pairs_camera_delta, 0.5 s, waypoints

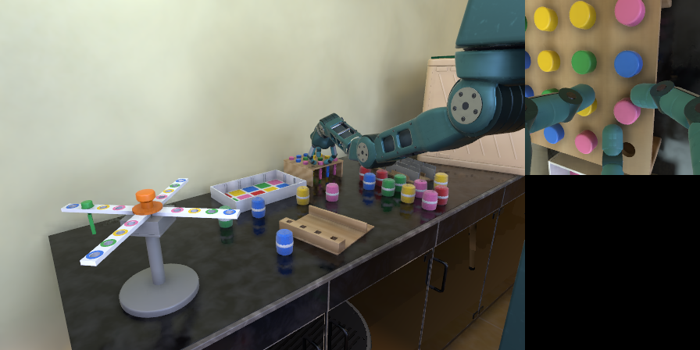R 230 -65 1354, 2 67 74, 5 74 -67, 35, tips 0 -26 153, 23 13 152, -22 13 152. Base. Camera 475, -4 -95 -32

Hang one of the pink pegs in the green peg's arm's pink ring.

position x=+1 y=+3 z=+0 rotation rx=-0.2 ry=+0.0 rz=+0.0 grip=-22 thumb thumb_x=+0 thumb_y=+10 thumb_z=-1 index index_x=-9 index_y=-5 index_z=-1 middle middle_x=+9 middle_y=-5 middle_z=-1 | base forward=+0 left=+0 turn_left=+0.0
